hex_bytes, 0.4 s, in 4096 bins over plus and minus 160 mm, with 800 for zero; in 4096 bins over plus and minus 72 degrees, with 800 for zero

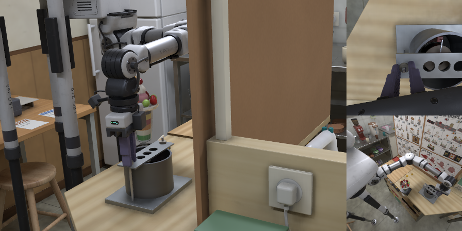R -128 432 1084, 1 100 0, 31 0 95, 17. Base. Camera 551, -2 29 96, 100 6 0

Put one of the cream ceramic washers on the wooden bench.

7F781A673800800800E4A800800800
